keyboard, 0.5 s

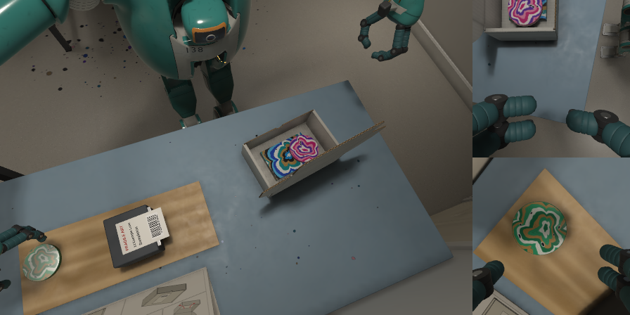R -447 620 -19, -1 100 2, 40 -1 92, 89, tips 0 -54 145, 12 53 146, -12 53 146. L 368 507 479, -15 96 -23, -46 14 88, 24, tips 0 21 130, 12 -20 131, -12 -20 130. Base. Camera 742, 4 94 34, 100 -4 0

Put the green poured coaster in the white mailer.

R> a12 r1 s5 x1
